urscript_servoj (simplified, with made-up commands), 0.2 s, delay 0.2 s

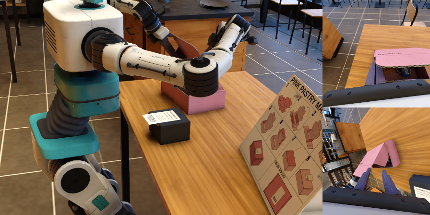R joints 88 64 -76 106 127 -63 68, 458 -127 1040, 9 77 -63, -47 -53 -71, 44. L joints 91 46 -86 132 58 -90 90, 472 153 957, 58 0 -81, 7 -100 5, 2. Torso joints 320. Base. Camera -296 -1344 1511, 39 82 -43, 91 -42 1
right: servoj([1.5295, 1.1086, -1.3266, 1.8536, 2.2106, -1.1055, 1.1903])
right: rq_move(168)
left: servoj([1.5946, 0.8074, -1.5054, 2.3000, 1.0165, -1.5636, 1.5632])
left: rq_move(251)
set_torso([0.320])
set_base([0.000, 0.000, 0.0000])

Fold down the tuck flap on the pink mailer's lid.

right: servoj([1.2160, 1.0907, -1.2163, 1.7548, 2.6468, -0.9856, 1.0222])
left: servoj([1.5945, 0.8081, -1.5052, 2.3007, 1.0143, -1.5631, 1.5658])
left: rq_move(252)
set_base([0.000, 0.000, 0.0002])
